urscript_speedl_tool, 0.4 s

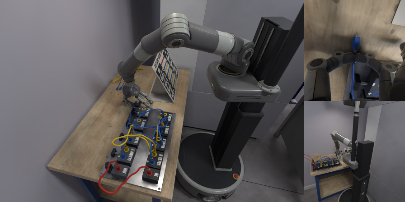R -133 735 811, 7 100 -1, 99 -7 -11, 0, tips 0 -11 157, 30 112 166, 0 9 161, -30 114 166. Base. Camera 747, -1 65 76, 100 2 0

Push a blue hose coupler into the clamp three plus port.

speedl(in_tool([-0.001, 0.002, -0.012, 0.00, 0.00, 0.00]), a=5)
rq_move(255)
set_thumb([0.000, 0.000, 0.000])
set_index([0.000, -0.021, 0.012])
set_middle([0.000, 0.000, 0.000])
set_ring([0.000, -0.009, 0.006])
set_base([0.000, 0.000, 0.000])
